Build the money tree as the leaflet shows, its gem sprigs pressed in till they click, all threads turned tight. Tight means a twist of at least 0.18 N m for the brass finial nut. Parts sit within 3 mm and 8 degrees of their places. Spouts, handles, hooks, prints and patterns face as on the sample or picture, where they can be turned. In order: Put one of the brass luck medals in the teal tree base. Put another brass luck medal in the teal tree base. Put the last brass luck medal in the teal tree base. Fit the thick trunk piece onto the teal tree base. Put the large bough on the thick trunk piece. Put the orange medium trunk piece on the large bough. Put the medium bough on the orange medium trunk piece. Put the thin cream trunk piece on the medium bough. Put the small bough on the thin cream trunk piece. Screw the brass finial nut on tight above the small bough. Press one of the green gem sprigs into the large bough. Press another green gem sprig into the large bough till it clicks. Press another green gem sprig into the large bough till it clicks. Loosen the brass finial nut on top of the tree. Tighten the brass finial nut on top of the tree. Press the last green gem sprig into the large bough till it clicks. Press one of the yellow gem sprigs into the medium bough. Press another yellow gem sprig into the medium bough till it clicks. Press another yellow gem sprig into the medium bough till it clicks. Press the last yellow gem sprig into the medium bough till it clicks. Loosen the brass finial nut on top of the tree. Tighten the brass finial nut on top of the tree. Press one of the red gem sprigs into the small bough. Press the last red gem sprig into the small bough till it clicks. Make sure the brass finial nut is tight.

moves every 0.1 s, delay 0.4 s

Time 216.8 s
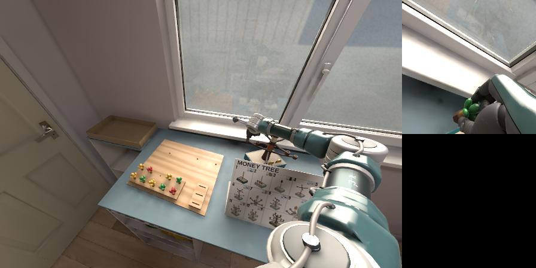C540 R571637401498600505550496587005t517534623i516561625m507546562r490543556l478542551e596569304 E470540

R450502474499494499500i500504500m500498507l500499503
R452506474499494499500m500499506r500500502l500500502
R452507474499494499500
R452507473499494500500r500500502l500500502e487508512
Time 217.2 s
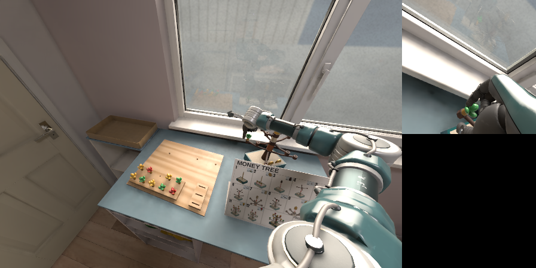C540 R559626395499600506545496589022t516522624i515573625m507546566r490541559l479540554e597566303 E470540

R451509473499493500500r500500502
R451510473500493499500r500500502
R452512473500493499500t500501500r500500502l501500501
R452512474499493499500
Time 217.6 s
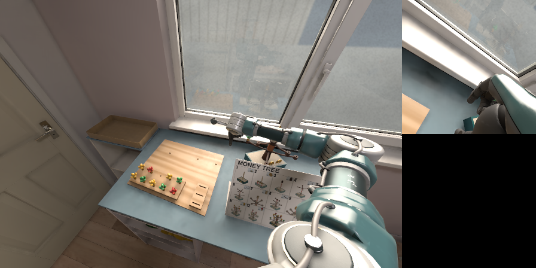C540 R539627384500600504537496593030t515516624i515578625m507544574r490541563l478540557e594570306 E470540

R452513474499493499500
R452513473500494499500e471517515
R453514473500494499500
R453514474499493499500
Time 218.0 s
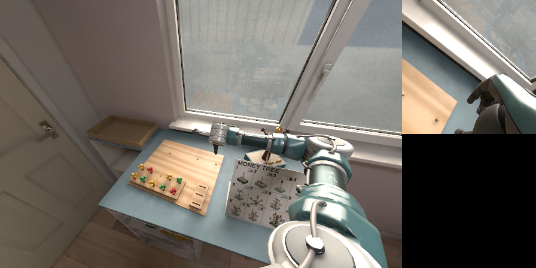C540 R520631375501600504528496596030t515516624i515577625m507544574r490541565l478540559e586576312 E470540

R453516474499494499500
R454517474500494500500e464519508
R455520475500494500500e463518506
R459522477500495499500e464518503
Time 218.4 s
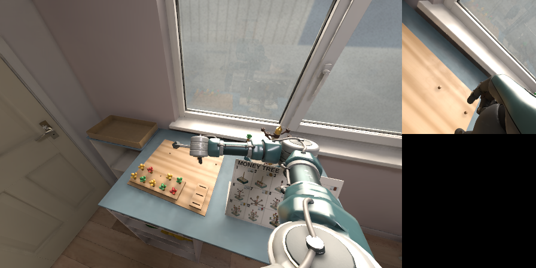C540 R497638362502600504517496598029t515516624i515577625m507544574r490541566l479540559e574584319 E470540

R472523483500497499500e474516500
R485521490500498500500
R494512495
hold
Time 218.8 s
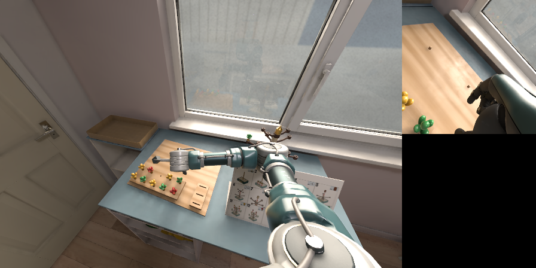C540 R480644353503600503509497600029t515516624i515577625m507544574r490541566l479540559e557593323 E470540

R500500499
hold
hold
hold
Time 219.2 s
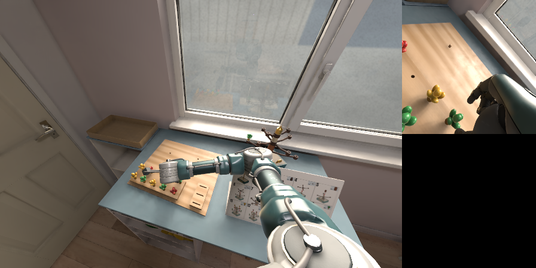C540 R469654347504600503505497600029t515516624i515577625m507544574r490541566l479540559e550598323 E470540

R500507498t500505500i500496500
R499514498500499500500
R499518498i500496500
R499518498t500503500i500496500
R499514498t500503500i500496500
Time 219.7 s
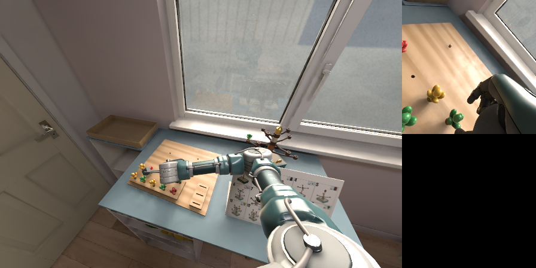C540 R469654348504600503505497600029t515516624i515577625m507544574r490541566l479540559e550598323 E470540

R500509498t500503500i500496500
R500504499t500503500i500496500
R500502499t500503500i500496500
Rt500504500i500496500
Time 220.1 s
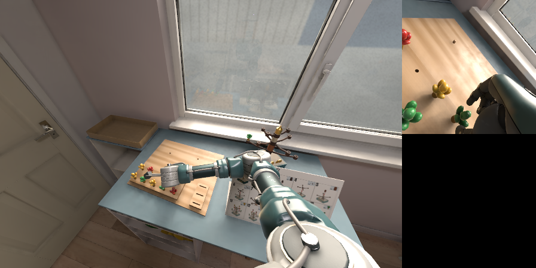C540 R469660348504600502504497600023t515521624i515573625m507544574r490541566l479540559e549601321 E470540

Ri500496500
Rt500504500i500496500
Rt500501500i500498500
Rt500506498i501494498m500500498r500500498l500500498
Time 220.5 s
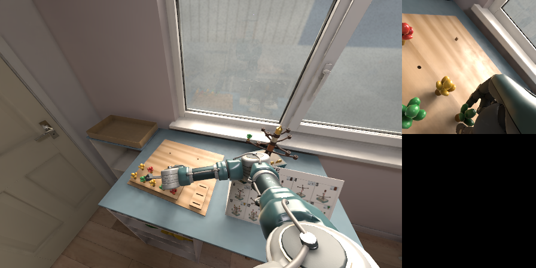C540 R469664347503600503504497600016t516525624i515568625m507544574r490541566l479540559e549603320 E470540

Rt500507498i501493498m500500497r500500497
R500498498t500509498i501491498m500500497l500500497
R500491498m500500497r500500497
R501481500500499500500m500500497r500500497l501501498e503490505
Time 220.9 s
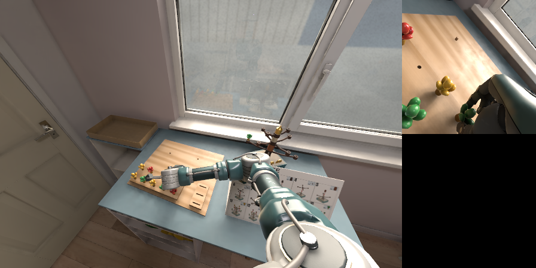C540 R469664347503600503504497600013t516527625i515566626m507544574r490541566l479540559e549603320 E470540

R509472504500496500500m500500497l501501498e514482506
R520467508500493500500i501493498m500500497r500500497l500501498e528477504
R532469513499491500500e541473500
R540474517499489500500m500500497r500501497l500500498e549471494
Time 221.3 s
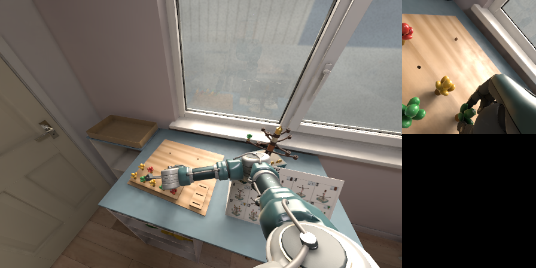C540 R469663347504600503504497600011t515528624i515565625m507544571r490541563l479540557e549602320 E470540

R545479519499488500500e552468489
R546482519499487500500m500500497r499501498l500501498
R546484519500487500500
R546484518500487500500
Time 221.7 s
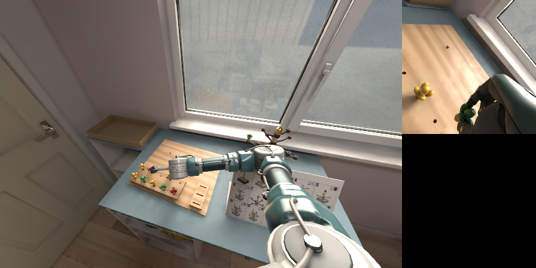C540 R475652350503600503496497600011t515528624i515564625m507544567r491541560l479541554e561593322 E470540

R548485515499486500500m500501500r500501499
R548485513499486500500
R546486509500487500500t501508498i501492498
R542487506500488501500t501510498i501490498m500500499r500501500
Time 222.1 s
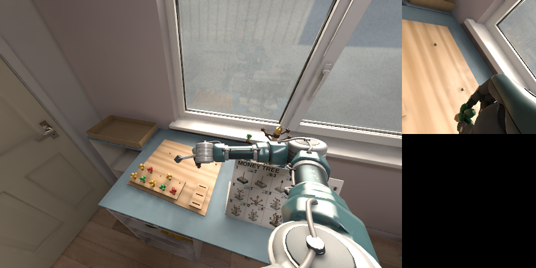C540 R497642360503600503476498597011t515528624i515564625m507544564r490542557l478542552e582580315 E470540

R538489503500489500500t501512497i501489497l500500499
R534489501500490500500t501507498i501493498
R531490500499491500500
R530491498499492500500
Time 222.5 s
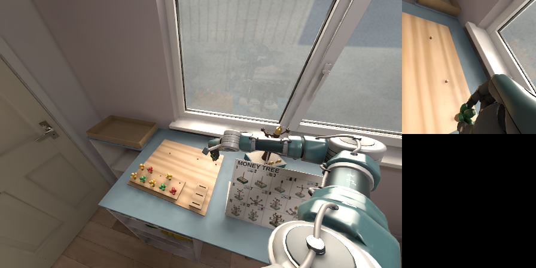C540 R517636366503600502456499590012t515528624i515564625m507545564r490542556l478542552e597567303 E470540

R529492496500492500500t501507499m500500501
R528492495500492500500l501500501
R527492494499492500500
R526492494499493500500
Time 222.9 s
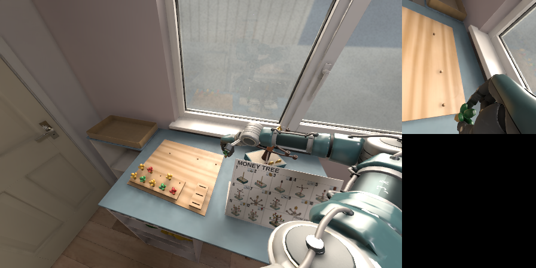C540 R533632367502600502443499582011t515528624i515564625m507545563r490543556l478542551e605560293 E470540

R526492493500493500500
R527491492500492500500e507495483
R529491491500492499500
R530491490500492500500
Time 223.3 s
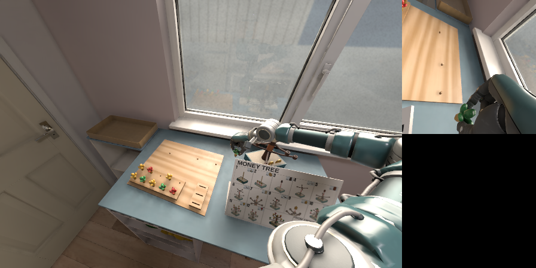C540 R545628366501600502434499575012t516528624i515564625m507545564r490543556l478542551e609554286 E470540

R533492489499491500500
R537493488499491500500
R540497488499490500500
R540502488500490500500
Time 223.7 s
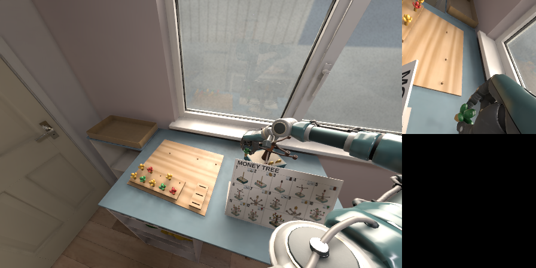C540 R556625364501600502427499568012t516528624i515564625m507545564r490543557l479542552e612551279 E470540

R529510491500493500500
R516515494500495499500
R505511497
R500504499
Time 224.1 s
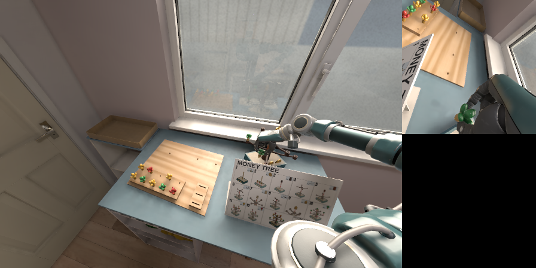C540 R574623359500600502417499556012t516528624i515564625m507545564r490543557l479542552e614549272 E470540

hold
hold
hold
hold
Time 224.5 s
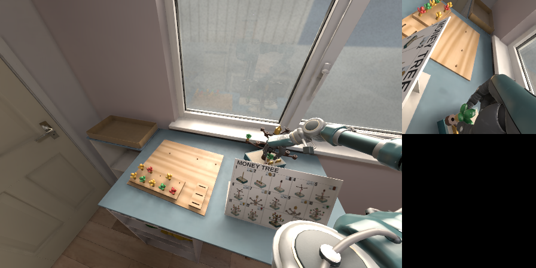C540 R582627357500600502413499550012t516528624i515564625m507545564r490543557l479542552e614551270 E470540

hold
R499499500
hold
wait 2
R498503499500502500500
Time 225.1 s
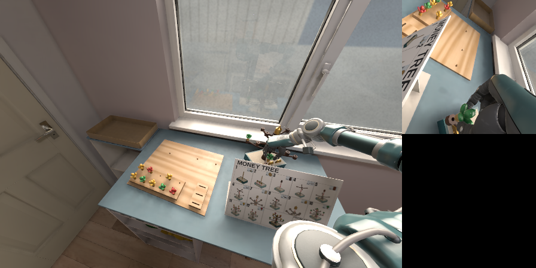C540 R583628357501600502413500550012t516528624i515564625m507545564r490543557l479542552e614551271 E470540

R498506499500503500500
R499506499
R499505499500501500500
R499505499
R499505498
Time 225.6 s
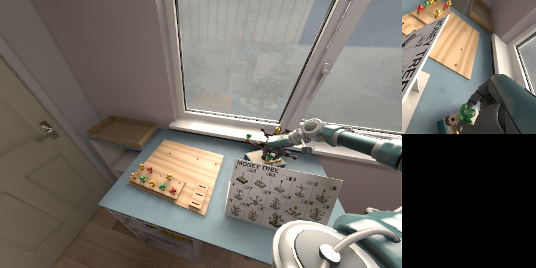C540 R582628357501600502414500551012t516528624i515564625m507545564r490543557l479542552e614551271 E470540

R499505499
R499504499
R499502499
Rt500508498
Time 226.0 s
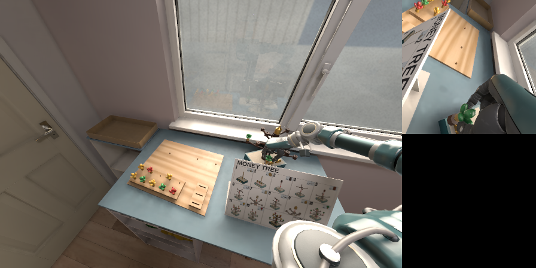C540 R582631357501600502415500552012t516528624i515564625m507545564r490543557l479542552e614551272 E470540

hold
hold
R499504498t501513497i502488497r500499501
R500508498t501520494i503481494
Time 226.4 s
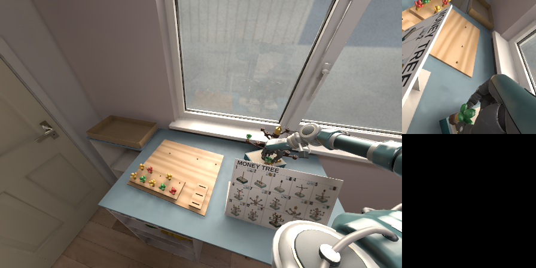C540 R582633357501600502415500552012t516528624i515564625m507545564r490543557l479542552e614552272 E470540

R500510498t502521493i503480493r500500499
R500511498t503524491i504477491l500500499
R500510498t502517494i503482493m500501499
R500508497t502515495i503484494
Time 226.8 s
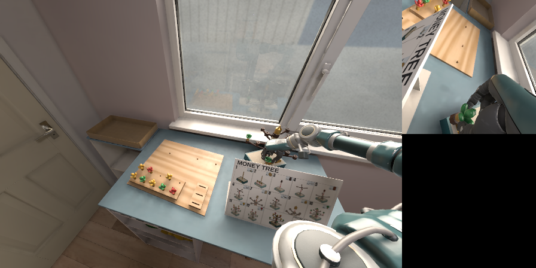C540 R582634357501600502415500553010t515529624i515564625m507545564r490543557l479542552e614552272 E470540

R500508497t503520492i504480492
Rt504524489i505476489
Rt505528487i504472486
Rt505531484i502469482
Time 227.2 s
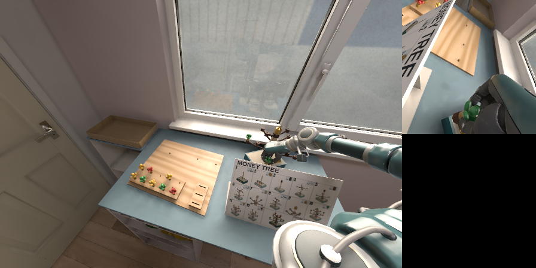C540 R583637357500600502415499553002t515535623i516559624m507545563r490543556l478542551e613553274 E470540

Rt506534481i506466479
R500506499
R500508499
R500510499
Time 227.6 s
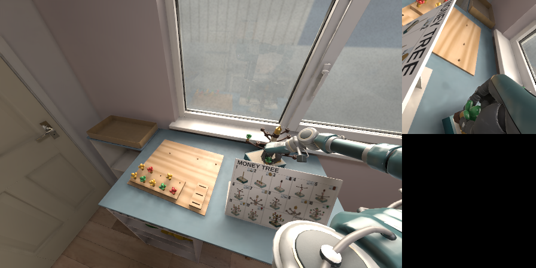C540 R583638358500600502415499553001t515536622i516558624m507546561r490543556l478542551e614553275 E470540

R500510498
hold
R500510499
hold
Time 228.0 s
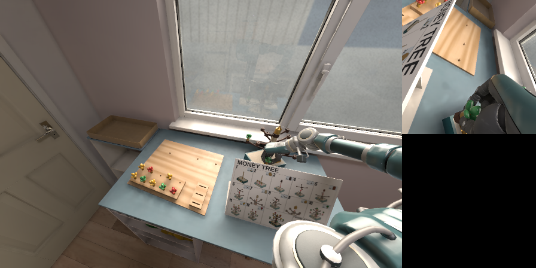C540 R583638358500600502415499553001t515536622i517558624m507546560r490543556l478542551e614553275 E470540

hold
R499506497t503527488i504474486
R499503497t501510497i501490497m500500501
R499500498t500499500i500501500
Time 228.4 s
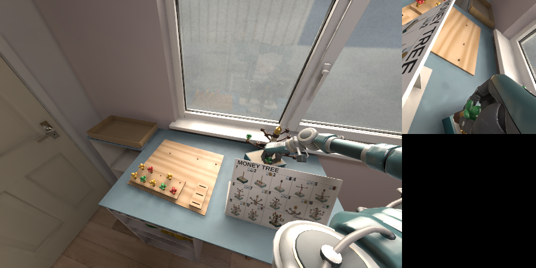C540 R583639358500600502415499553001t516536622i517558623m507546560r490543556l478542551e614553275 E470540

R499498498t500499500i500501500
R499497498t500499500i500501500
R499495498t500498500i500501500
R499495498t500492500i500506500m500499503r500499502l500499501
R499494498t500484501i499516501m500499506r500497503l501497503
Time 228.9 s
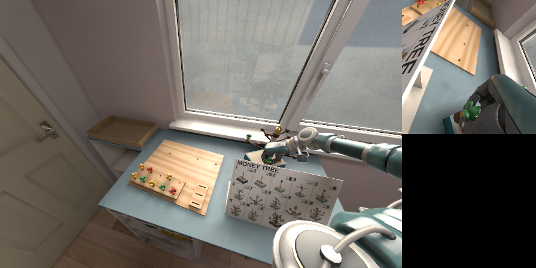C540 R583638357500600501415499552004t516534622i517560624m507546561r490543556l478542551e613553274 E470540

R499487499t499483501i498518501m500497508r500498506l501498505
R496478500t499490501i498511501m500498507r500499504
R484472502500498500500i499503500m500499507r500500503l500500502
R471471505500495500500t500500501r500500502l500501503
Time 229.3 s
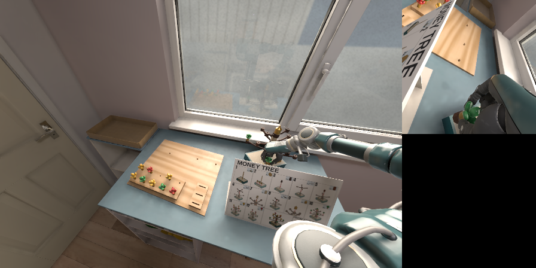C540 R583637357501600502415500552011t515529623i517564624m507545562r490542557l478541551e613552273 E470540

R458480507500493500500r500500502
R450491509500493500500m500500502r500500502l500500503
R446498510500493500500r500500502
R446501510500492501500r500500502
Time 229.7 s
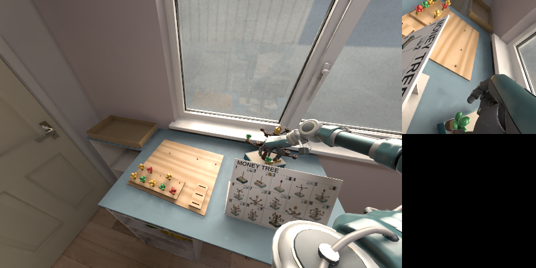C540 R579627358501600502414500551030t515516624i515578625m507543572r490540562l479539556e614551272 E470540

R446503509500492501500r500500502
R446504509500492501500
R447505508501492500500
R447505507501491500500
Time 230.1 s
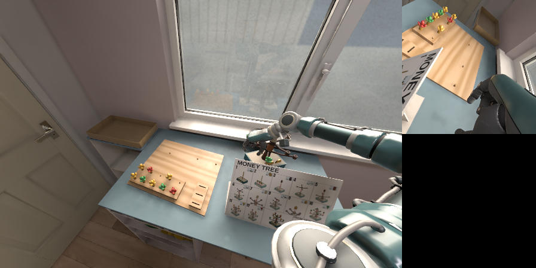C540 R558623362501600502409500541029t515516625i515577625m507543574r490540564l478539559e611553279 E470540

R446505505501491501500
R447505503500491501500
R447505501500491500500e473513530
R446505500501491500500e471510529
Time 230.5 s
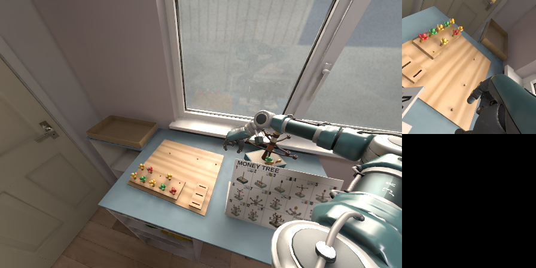C540 R535625366500600502404500529029t515516625i515577625m507543574r490540566l478539559e605559293 E470540

R446504498501491501500
R447505496501491501500
R447505494501491500500
R447505493501491500500
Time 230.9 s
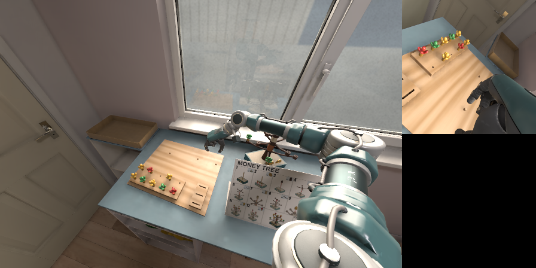C540 R512628368499600502401499515029t515516625i515577625m507543574r490540566l478539559e594566307 E470540

R447505491500490501500
R448505489500491501500e462508518
R448505487501491501500
R448504485501491500500
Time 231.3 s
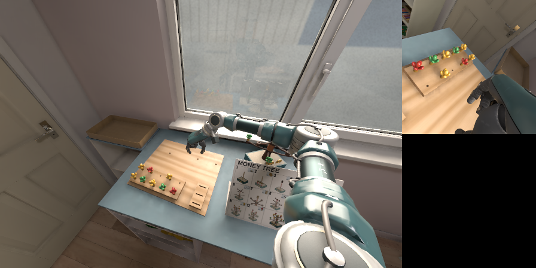C540 R489630367499600502400499502029t515516625i515577625m507543574r490540566l478539559e580571318 E470540

R448505484500491500500
R449506484500492501500
R450508483501492501500e457508506
R450510483501492500500e454506504
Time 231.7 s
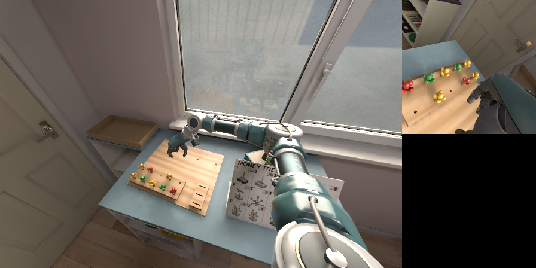C540 R469632363497600502401498489029t515516625i515577625m507543574r490540566l478539559e564575326 E470540

R450512483501492500500e451508501
R452517484501492501500e451512497
R457524485500493501500
R464530487500494500500
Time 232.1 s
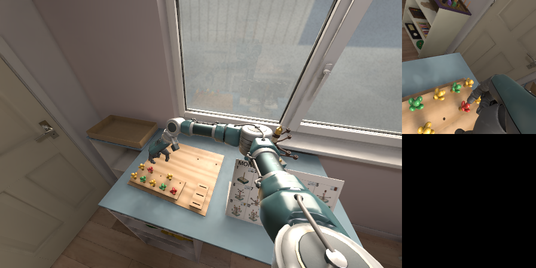C540 R447635357497600502403498476029t515516625i515577625m507543574r490540566l478539559e545579330 E470540

R478529491501495500500
R491524495501497501500
R499513498
R500504498
